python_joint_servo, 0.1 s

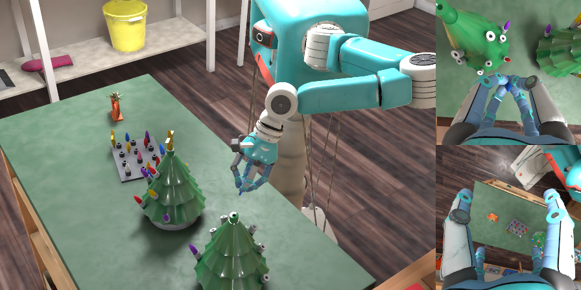R joints 121 49 -59 89 128 -116 -9, 340 -120 490, 0 0 -100, 1 100 0, 126, tips 0 -73 123, 72 0 123, 0 72 123, -72 0 123. L joints 98 130 -107 132 -102 60 8, 309 547 186, 38 17 -91, 90 -31 32, 7, tips 0 9 123, 10 0 123, 0 -11 123, -10 0 123. Torso joints 487. Base. Camera 534 1375 970, -15 -77 -62, -98 19 1
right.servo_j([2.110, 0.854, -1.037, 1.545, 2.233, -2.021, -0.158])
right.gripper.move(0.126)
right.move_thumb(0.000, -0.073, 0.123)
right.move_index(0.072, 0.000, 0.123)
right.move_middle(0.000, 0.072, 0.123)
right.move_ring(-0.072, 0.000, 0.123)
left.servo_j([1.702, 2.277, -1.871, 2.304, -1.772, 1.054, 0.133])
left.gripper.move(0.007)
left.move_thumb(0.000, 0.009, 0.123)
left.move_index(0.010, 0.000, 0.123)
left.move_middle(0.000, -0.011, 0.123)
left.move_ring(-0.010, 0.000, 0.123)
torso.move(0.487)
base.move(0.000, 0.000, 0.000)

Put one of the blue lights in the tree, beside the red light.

right.servo_j([2.109, 0.854, -1.037, 1.547, 2.232, -2.019, -0.157])
left.servo_j([1.666, 2.365, -2.000, 2.262, -1.842, 0.901, 0.024])
left.gripper.move(0.000)
left.move_thumb(0.000, -0.002, 0.117)
left.move_index(-0.006, 0.000, 0.114)
left.move_middle(0.000, 0.007, 0.113)
left.move_ring(0.006, 0.000, 0.114)
